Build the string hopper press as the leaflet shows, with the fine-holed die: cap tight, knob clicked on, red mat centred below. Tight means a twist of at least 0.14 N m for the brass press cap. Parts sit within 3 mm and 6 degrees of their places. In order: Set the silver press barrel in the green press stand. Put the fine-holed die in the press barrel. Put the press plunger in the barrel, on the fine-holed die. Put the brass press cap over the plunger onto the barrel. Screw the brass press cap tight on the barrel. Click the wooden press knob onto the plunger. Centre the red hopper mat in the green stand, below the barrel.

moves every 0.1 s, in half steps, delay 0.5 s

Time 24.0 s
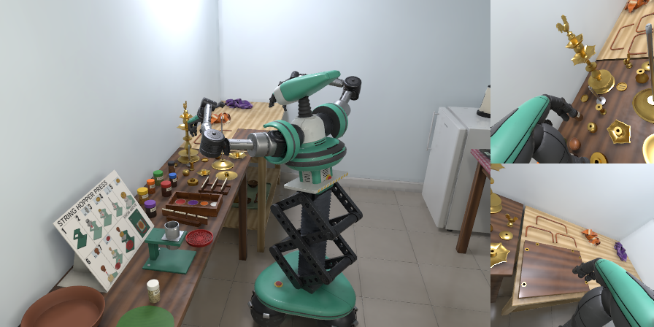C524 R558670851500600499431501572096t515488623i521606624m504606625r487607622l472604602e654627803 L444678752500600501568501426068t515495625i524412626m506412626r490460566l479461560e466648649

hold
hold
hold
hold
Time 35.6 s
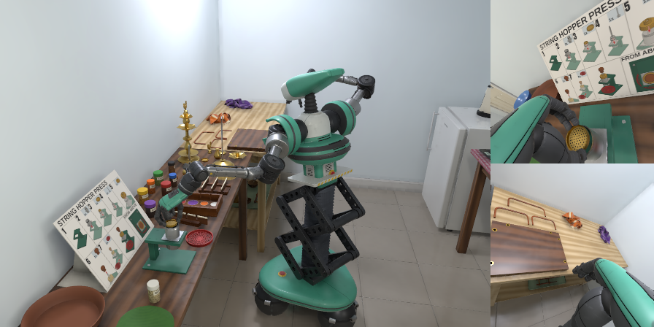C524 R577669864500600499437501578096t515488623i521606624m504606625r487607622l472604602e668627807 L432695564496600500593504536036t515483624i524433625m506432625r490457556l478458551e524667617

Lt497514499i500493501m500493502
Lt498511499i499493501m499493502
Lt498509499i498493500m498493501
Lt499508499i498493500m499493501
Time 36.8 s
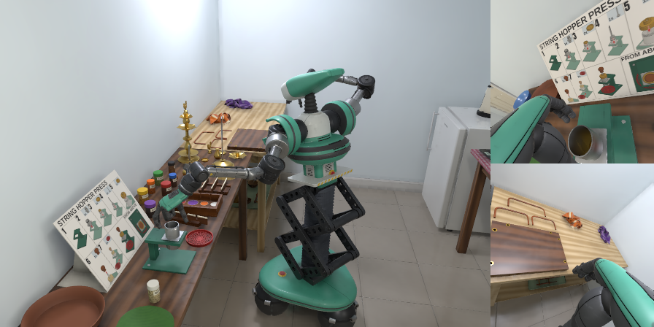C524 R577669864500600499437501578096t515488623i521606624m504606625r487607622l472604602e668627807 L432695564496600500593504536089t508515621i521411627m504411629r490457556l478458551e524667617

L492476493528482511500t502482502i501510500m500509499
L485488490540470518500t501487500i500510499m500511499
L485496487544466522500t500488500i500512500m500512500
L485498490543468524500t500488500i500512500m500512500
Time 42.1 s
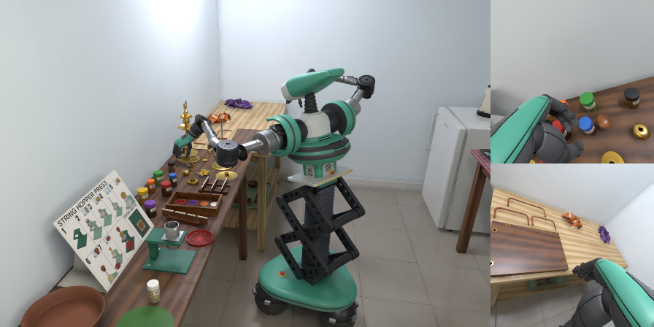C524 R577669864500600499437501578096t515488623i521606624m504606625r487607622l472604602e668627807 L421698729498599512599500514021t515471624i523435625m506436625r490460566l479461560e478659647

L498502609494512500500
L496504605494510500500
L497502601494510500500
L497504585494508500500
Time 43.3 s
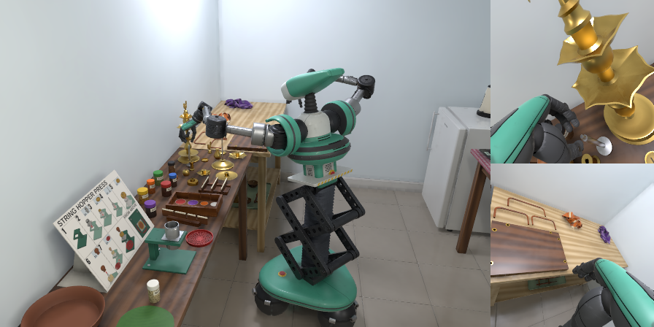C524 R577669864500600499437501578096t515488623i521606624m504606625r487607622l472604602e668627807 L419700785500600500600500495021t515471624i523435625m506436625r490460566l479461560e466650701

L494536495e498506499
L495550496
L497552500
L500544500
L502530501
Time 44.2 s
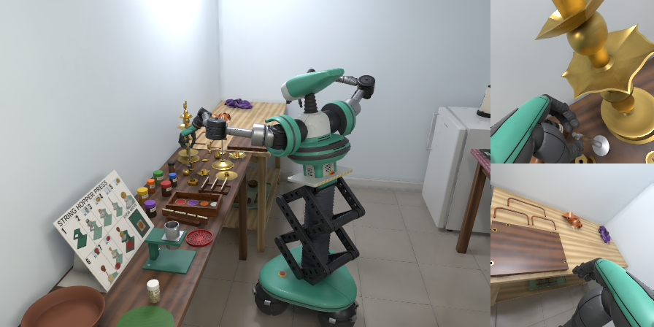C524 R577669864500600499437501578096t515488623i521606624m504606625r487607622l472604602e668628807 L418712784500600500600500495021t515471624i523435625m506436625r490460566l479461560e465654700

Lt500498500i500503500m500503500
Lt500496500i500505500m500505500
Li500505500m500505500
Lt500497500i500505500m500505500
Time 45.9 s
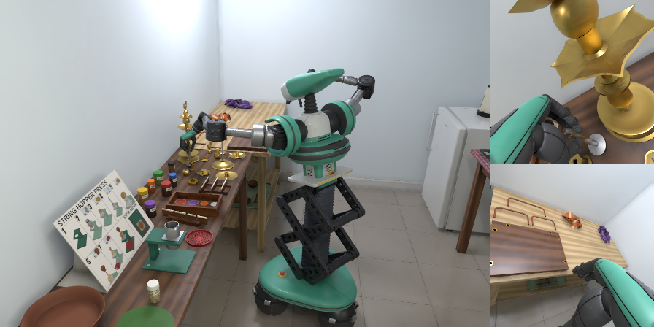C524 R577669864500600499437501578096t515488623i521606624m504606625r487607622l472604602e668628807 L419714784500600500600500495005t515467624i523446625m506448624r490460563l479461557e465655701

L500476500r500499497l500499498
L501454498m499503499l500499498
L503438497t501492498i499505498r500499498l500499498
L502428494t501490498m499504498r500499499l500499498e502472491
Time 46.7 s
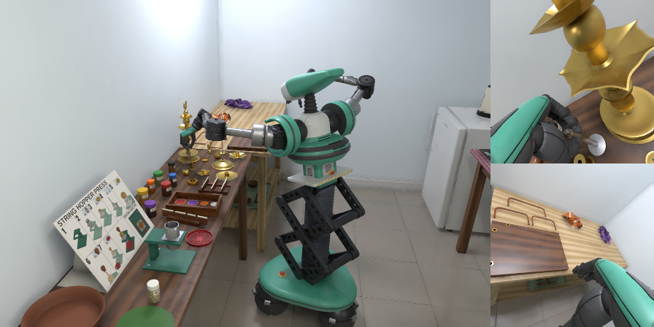C524 R577669864500600499437501578096t515488623i521606624m504606625r487607622l472604602e668628807 L419705784500600500600500495004t515467624i524447625m506449624r490459557l478459552e465653700

L506462410500494500500
L508474399500494500500
L507484392498494499500
L507484392
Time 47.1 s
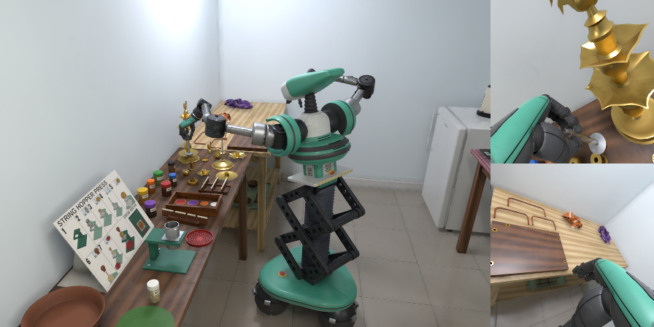C524 R577670864500600499437501578096t515488623i521606624m504606625r487607622l472604602e668627807 L419692777500600500600500496002t515466624i524447625m506450624r490458556l478458551e465647693

L508486393498496499500
L507486392500494500500
L507484392500494500500
L508486390498494499500
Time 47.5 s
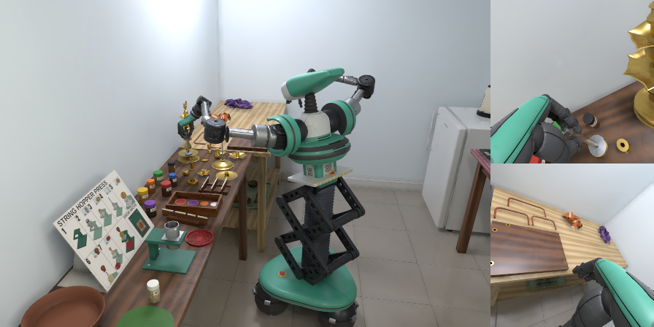C524 R577669864500600499437501578096t515488623i521606624m504606625r487607622l472604602e668627807 L420686756499600500600501501002t515466624i523447626m506450624r490458556l478458551e467649674

L509486392498494499500
L508486393498494499500
L507484395500494500500e551536444
L508484393500494500500e554542447
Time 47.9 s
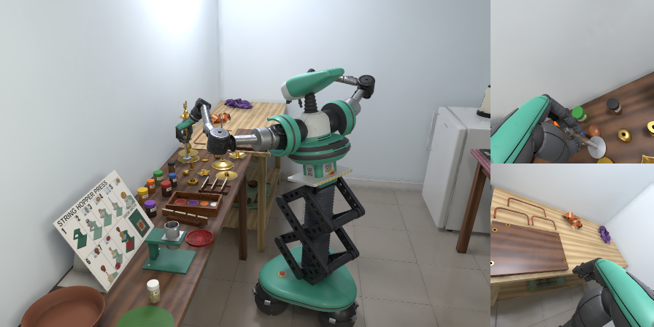C524 R577669864500600499437501578096t515488623i521606624m504606625r487607622l472604602e668627807 L422682730499600501600501505002t515466624i523447626m506450624r490458556l478458551e473654654

L508486393498494499500e552542455
L508484393498494499500
L508486393500494500500
L508488393500494500500
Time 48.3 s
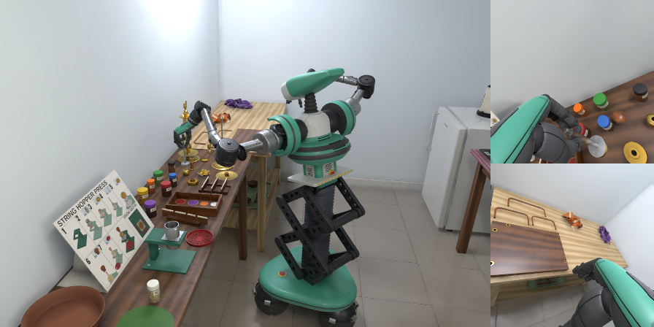C524 R577670864500600499437501578096t515488623i521606624m504606625r487607622l472604602e668628807 L424680706499600501600501510002t515466624i523447626m506450624r490458556l478458551e484661639

L507486395498494499500t500490497i499508497m500503499r499499500
L507484395498494499500
L508484393500494500500e540526484
L508484393500494500500e533524489
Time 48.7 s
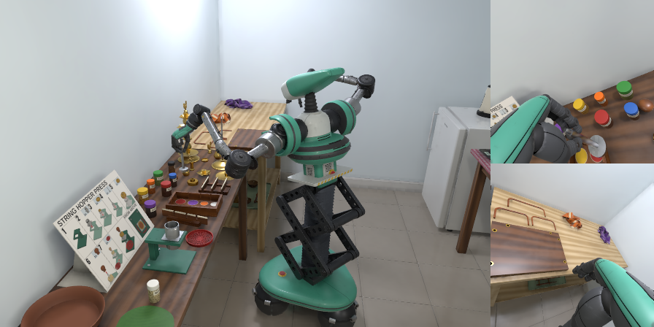C524 R577669864500600499437501578096t515488623i521606624m504606625r487607622l472604602e668627807 L425677683499600501599500514002t515466624i523447626m506450624r490458556l478458551e496670630

L508484393500494500500t502489497i498505498m500504498e533518489
L508484393499494502500e529510491
L508486393499494502500
L508486393500494500500
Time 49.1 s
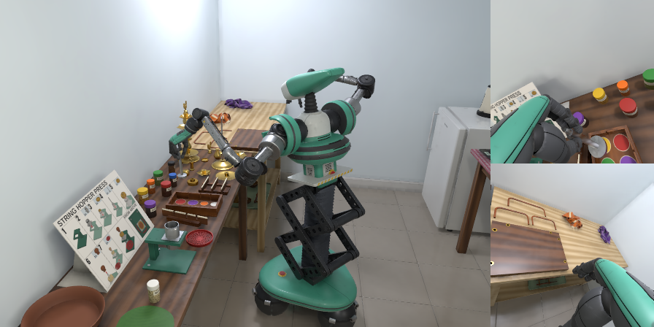C524 R577670864500600499437501578096t515488623i521606624m504606625r487607622l472604602e668627807 L427674660500600501598500518002t514466624i525449625m506450624r490457556l478458551e506675625

L507484395498494499500
L507484395497494500500
L507486395499494502500e507492495
L508486393500494500500e500488497
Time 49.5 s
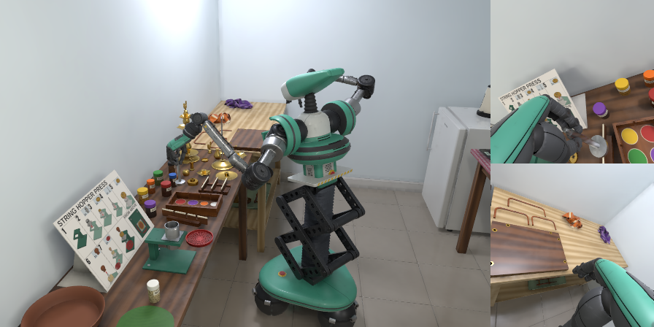C524 R577669864500600499437501578096t515488623i521606624m504606625r487607622l472604602e668627807 L428671639500600501598500522002t515466624i525448625m506450624r490457556l478458551e512678623

L508486393500494500500e497484497
L507484395499494502500
L507484395499494502500
L507484395497494500500
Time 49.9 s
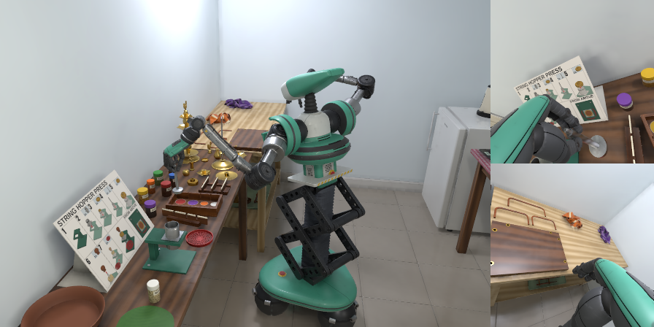C524 R577669864500600499437501578096t515488623i521606624m504606625r487607622l472604602e668627807 L430668613500600501596500527002t515466624i525448625m506449624r490457556l478458551e515676621

L507484395497494500500
L507488397499494502500
L505500409499494502500
L502514425
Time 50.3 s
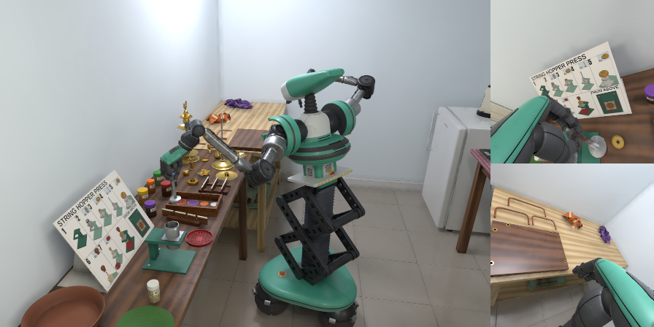C524 R577669864500600499437501578096t515488623i521606624m504606625r487607622l472604602e668628807 L431665589500600502595500531002t515466624i525448625m506449624r490457556l478458551e514671621

L501524456
L500528484
L498518499
Lt500490497
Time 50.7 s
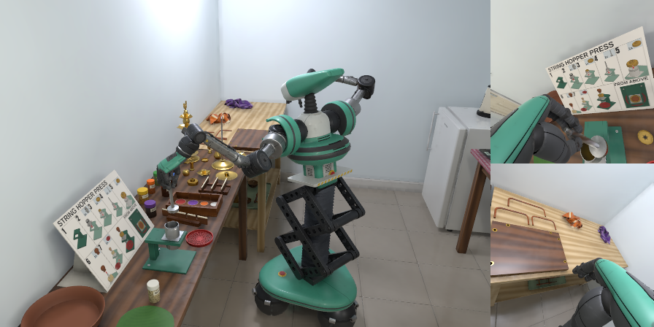C524 R577669864500600499437501578096t515488623i521606624m504606625r487607622l472604602e668628807 L433664570500600502594500534002t515466624i525448625m506449624r490457556l478458551e509660621

hold
hold
hold
L500498500
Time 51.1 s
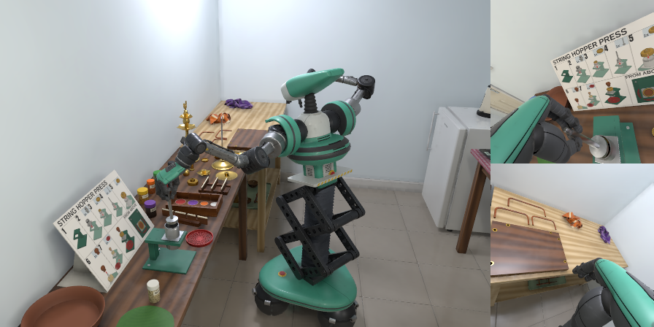C524 R577669864500600499437501578096t515488623i521606624m504606625r487607622l472604602e668628807 L433670564500600501594500535002t515466624i525448625m506450624r490457556l478458551e509660622

hold
L502498501499498502500
L504500501
L504502501497500503500
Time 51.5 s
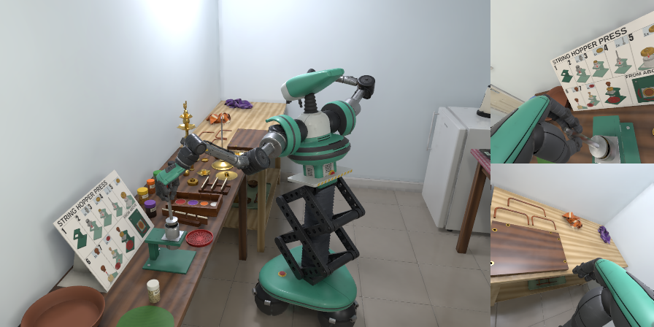C524 R577669864500600499437501578096t515488623i521606624m504606625r487607622l472604602e668628807 L433670564499600501594500535002t515466624i525448625m506449624r490457556l478458551e509660622

L503500503498500506500
L503500503
L504502501499500502500
L502502501
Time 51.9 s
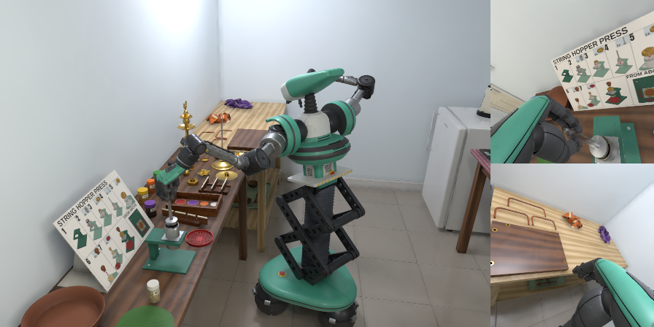C524 R577669864500600499437501578096t515488623i521606624m504606625r487607622l472604602e668628807 L433670564499600500593501536002t515466624i525448625m506449624r490457556l478458551e510661621

L502502501
L502506501
L500508500
L501508498
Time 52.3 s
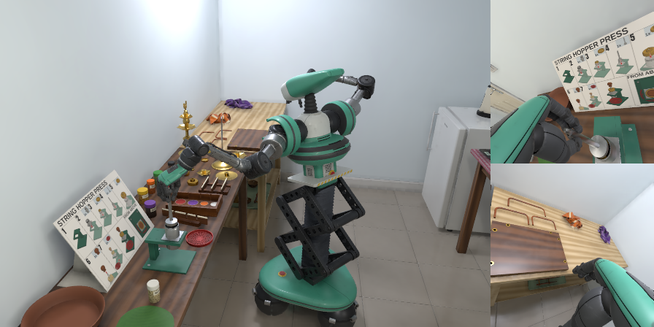C524 R577669864500600499437501578096t515488623i521606624m504606625r487607622l472604602e668628807 L433671564496600499593504536002t515466624i525448625m506449624r490457556l478458551e511665621

hold
L502500501
hold
hold
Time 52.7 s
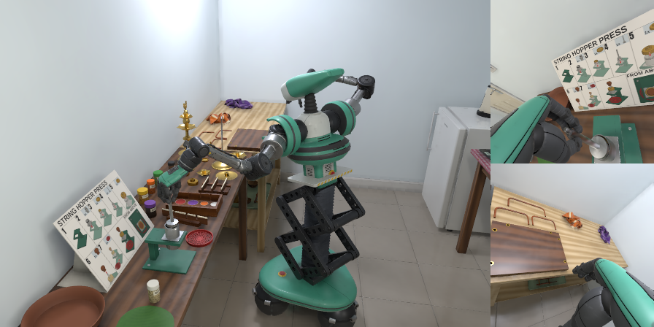C524 R577669864500600499437501578096t515488623i521606624m504606625r487607622l472604602e668628807 L433673564496600499593504535002t515466624i525448625m506449625r490457556l478458551e512666621

hold
L500518500
L500540500499500502500
L500552500
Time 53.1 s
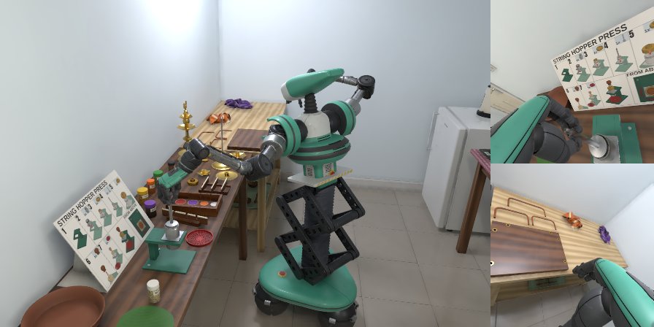C524 R577669864500600499437501578096t515488623i521606624m504606625r487607622l472604602e668628807 L433674564496600499593504535002t515466624i525448625m506449625r490457556l478458551e512667621

L502556501
L502552501
L500544500
L502532501
L502522501499500502500
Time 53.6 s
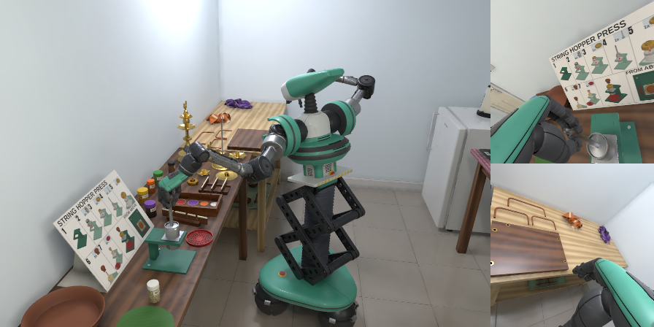C524 R577669864500600499437501578096t515488623i521606624m504606625r487607622l472604602e668628807 L433681564496600498593505535002t515466624i525448625m506449625r490457556l478458551e514672621

L500510500
hold
hold
hold
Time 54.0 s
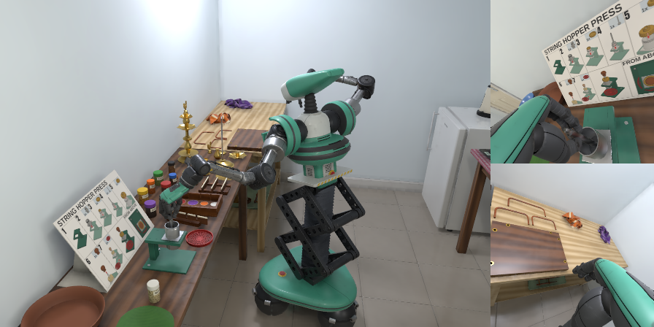C524 R577669864500600499437501578096t515488623i521606624m504606625r487607622l472604602e668628807 L433692564496600498593505535002t515466624i525448625m506449625r490457556l478458551e516679622

Lt500495499i499503499m500502499
L502496501t500500501i500501500m500500501
Lt500501500i500499500m500499500
L500494500t500501500i500498500m500498500
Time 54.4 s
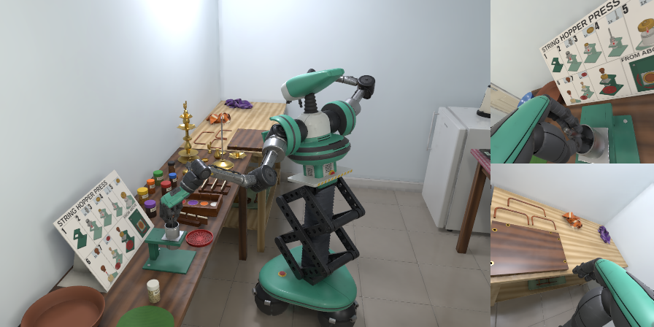C524 R577669864500600499437501578096t515488623i521606624m504606625r487607622l472604602e668628807 L433693564495600497593506535002t515466624i525448625m506450624r490457556l478458551e517680622

L500478503t500502499i500498499m500497499
L501462514500502500500t500502499i500497499m500497499
L500470545498508499500t500508500i500488500m500487500r500501502l500501503
L498486578498512499500t500513500i500484500m500480500r500502506
L498504597501514498500t501517500i500481500m500476500r500501505l501502506
L497512604503516500500t501518500i499482500m500481500l501501503
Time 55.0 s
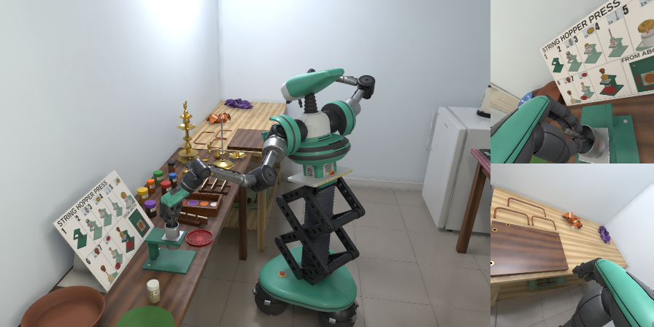C524 R577669864500600499437501578096t515488623i521606624m504606625r487607622l472604602e668628807 L433690565495600497593506535007t514468624i525445625m506446625r490457556l478458551e517679622

L498516606501516498500t500518500i499482500m500484500r500500502l500500503
L498516606501516498500i499486500m500489500r500500502l500500502e511538515
L496516608503516500500t500506500m500493501
L495516607503516500500t501500500r500500502
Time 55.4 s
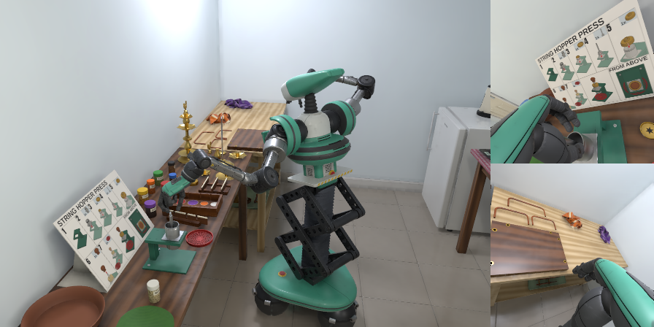C524 R577669864500600499437501578096t515488623i521606624m504606625r487607622l472604602e668628807 L433687579495600497596505528036t515480624i525430625m506428625r490459561l478460554e520683622

L498518606503516497500t500498500r500500502l501500501
L498518606503516497500e502522513
L496516605501516498500r500501501l501500501e499522513
L496516605501516498500e496516510
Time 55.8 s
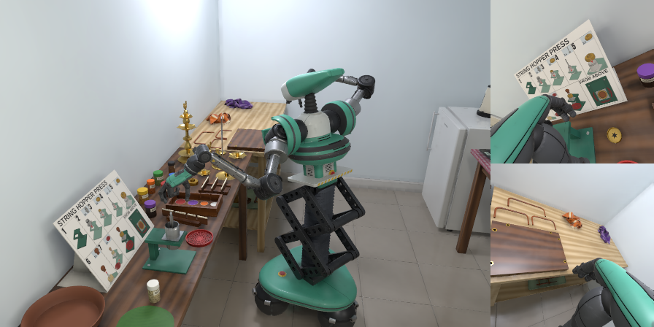C524 R577669864500600499437501578096t515488623i521606624m504606625r487607622l472604602e668627807 L433691602495600497598505517071t515497624i524411625m507411625r490459563l478460558e524692625

L498516606501516498500r500501501e495512509
L496516605501516498500e492512509
L497516604503516500500
L496514605503516500500
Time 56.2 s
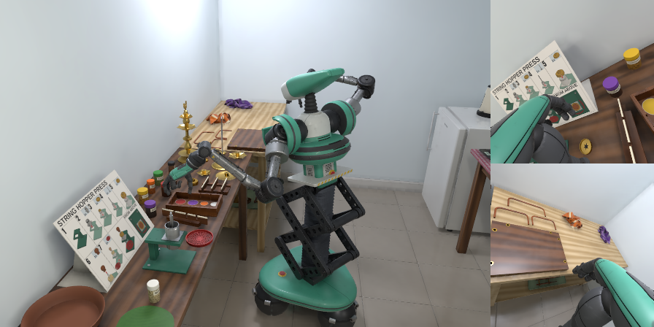C524 R577669864500600499437501578096t515488623i521606624m504606625r487607622l472604602e668627807 L432695628496600498600504504070t515495624i524411625m507410626r490459565l479460559e525697628

L496514605501516498500e485478490
L496516605501516498500
L497516604501516498500
L497516604500516500500
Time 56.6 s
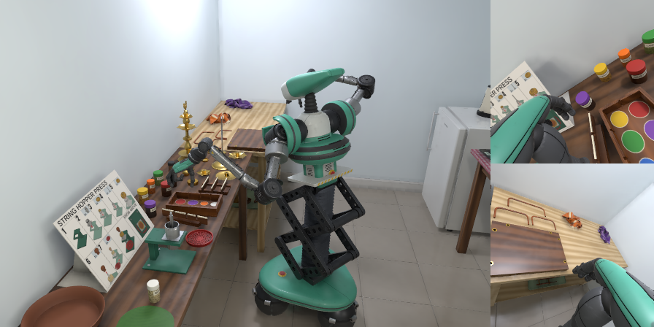C524 R577669864500600499437501578096t515488623i521606624m504606625r487607622l472604602e668627807 L432698649497600499600503493070t515495624i524411625m507410626r490460566l479460559e524699629

L497516604500514500500e457488507
L496514605501514498500e450490512
L496514605501516498500e444478512
L497514604502516501500e444474515
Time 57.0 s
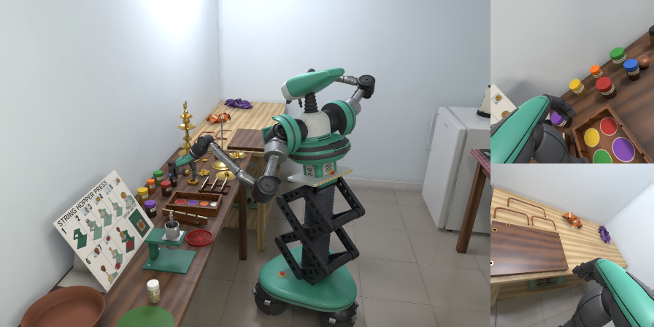C524 R577669864500600499437501578096t515488623i521606624m504606625r487607622l472604602e668627807 L431702672498600500598502481070t515495624i524411625m507410626r490460566l479460559e519694628

L497516604502516501500e439456516
L496516605501516498500e432440518
L497522604501514498500e432428520
L497530595502514501500e438420523
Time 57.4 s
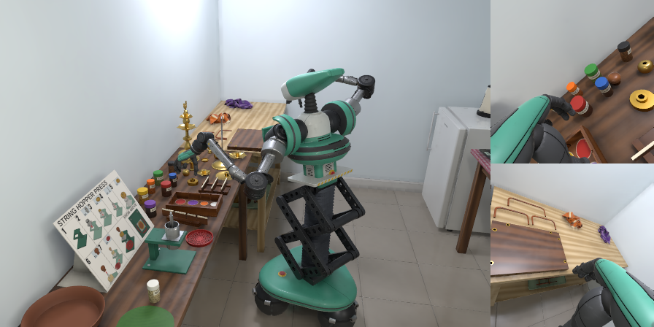C524 R577669864500600499437501578096t515488623i521606624m504606625r487607622l472604602e668627807 L430705695498600500595502470070t515495624i524411625m507410626r490460566l479460559e507690630

L498554572500510500500e449428525
L499572550501506498500e463450524
L497564524503504500500e480468514
L499548507
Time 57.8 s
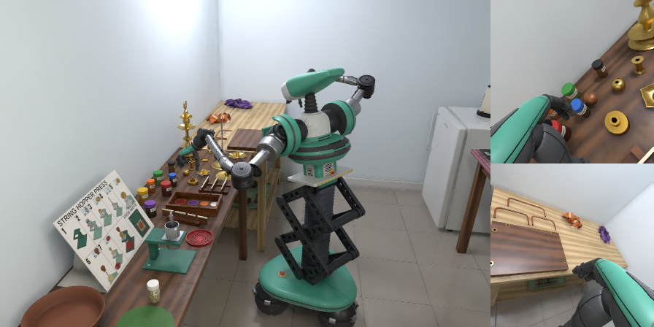C524 R577669864500600499437501578096t515488623i521606624m504606625r487607622l472604602e669627807 L430709718499600500591501459070t515495624i524411625m507410626r490460566l479460559e493678634

L500524500
hold
hold
L500514497
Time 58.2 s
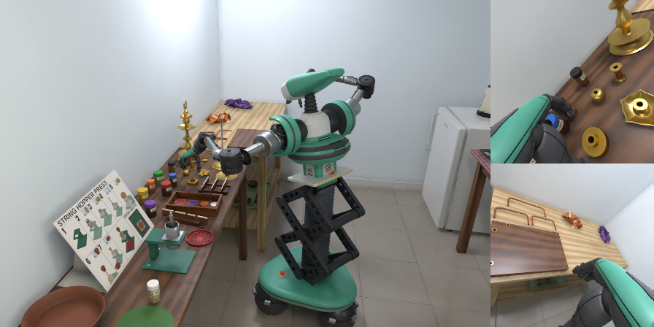C524 R577669864500600499437501578096t515488623i521606624m504606625r487607622l472604602e668627807 L430722729499600500589501454070t515495624i524411625m507410626r490460566l479460559e484666639

L501530498
L501542498
L501542498
L501536498
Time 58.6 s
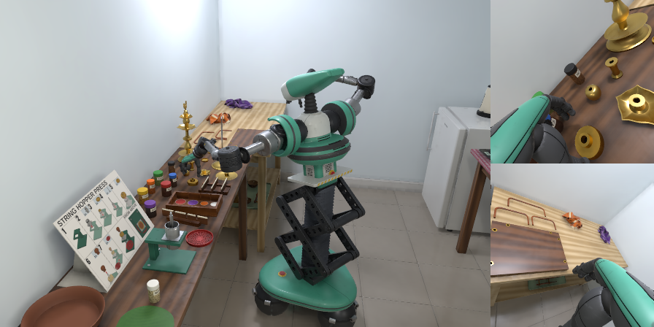C524 R577669864500600499437501578096t515488623i521606624m504606625r487607622l472604602e668628807 L430726729499600501589501454070t515495624i524411625m507410626r490460566l479460559e484665639

L500524500
L500512500e493490505
hold
hold
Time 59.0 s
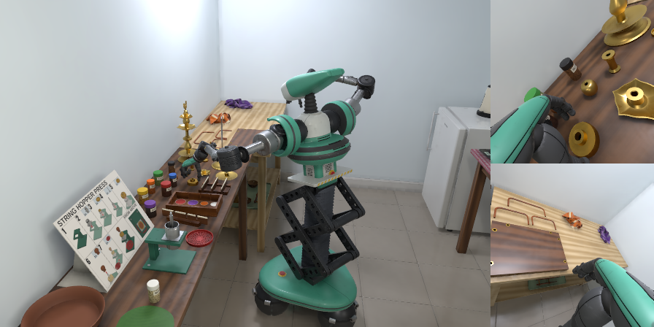C524 R577669864500600499437501578096t515488623i521606624m504606625r487607622l472604602e668628807 L430734729499600500589501454070t515495624i524411625m507410626r490460566l479460559e483665640

hold
hold
hold
Lt500494500i500506500m500505500
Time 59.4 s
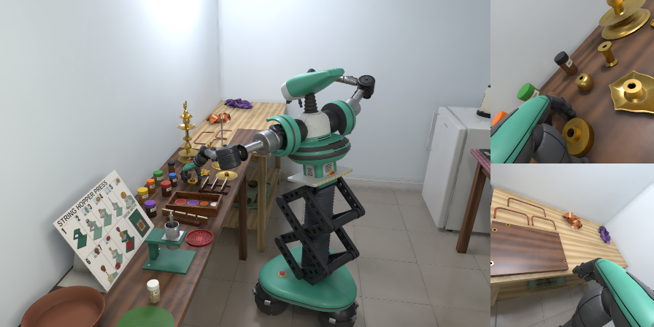C524 R577669864500600499437501578096t515488623i521606624m504606625r487607622l472604602e669627807 L430737729499600501589501454070t515495624i524411625m507410626r490460566l479460559e482663641

hold
Li500506500m500505500
Lt500495500i500506500m500505500
Lt500501500i500505500m500505499
Lt500501500i500505500m500505499
Li500499500m500505500
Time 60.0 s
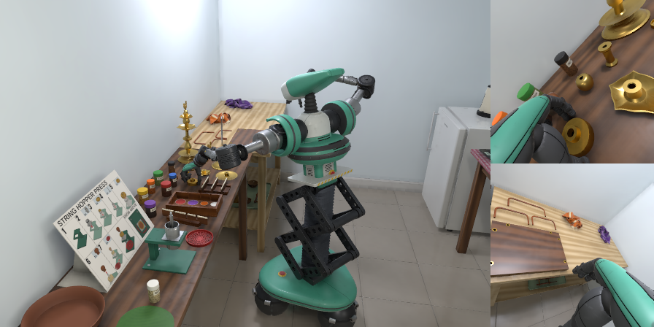C524 R577669864500600499437501578096t515488623i521606624m504606625r487607622l472604602e668627807 L430737729499600501589501454062t515491624i524415625m506414626r490460566l479460559e482663641

Li500499500m500504500
Lm500501500
Lt501491500i499505500m500503499r500500499
Lt501482499i499509500m500506499r500500497l500500497
